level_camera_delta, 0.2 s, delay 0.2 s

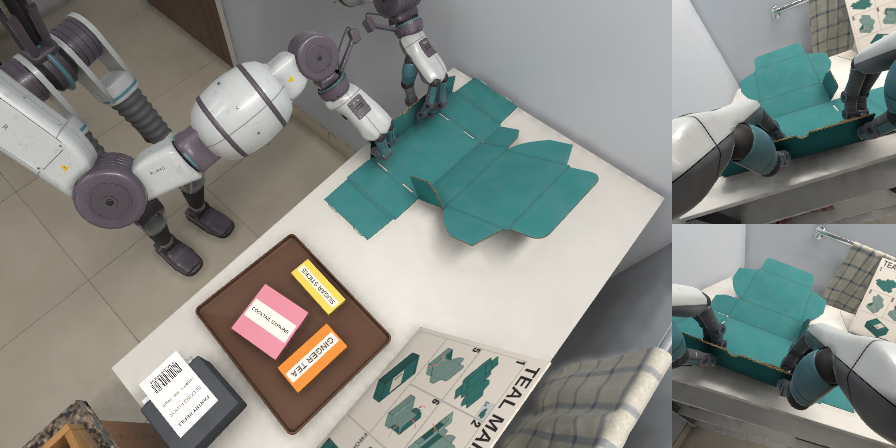R 86 771 594, 18 97 17, 66 1 -75, 2, tips 21 50 149, 29 71 151, 6 73 151. L 185 782 697, -9 96 -26, -78 9 62, 0, tips 22 -58 150, 29 -73 154, 6 -77 153. Base. Camera 820, 0 89 45, 100 0 0

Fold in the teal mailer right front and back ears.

R502500500500500500498t504523491i500481494m500492499 L498512502502500501500t504475487i500522491m501509497 B500500500
